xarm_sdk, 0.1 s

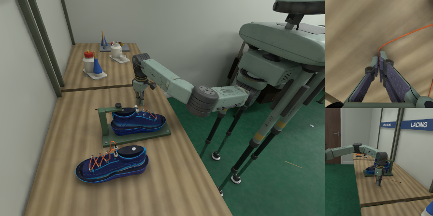R 667 -307 16, 0 0 -100, 78 63 0, 2. Base. Camera 954 359 577, -43 -64 -64, -87 48 10
arm.set_servo_cartesian([666.7, -306.9, 16.4, -180.0, 0.0, 129.0])
arm.set_gripper_position(13)
base.move(0.0, 0.0, 0.0)

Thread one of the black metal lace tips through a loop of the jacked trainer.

arm.set_servo_cartesian([667.4, -307.5, 15.3, -180.0, 0.0, 129.1])
arm.set_gripper_position(2)
base.move(0.0, -0.1, 0.0)
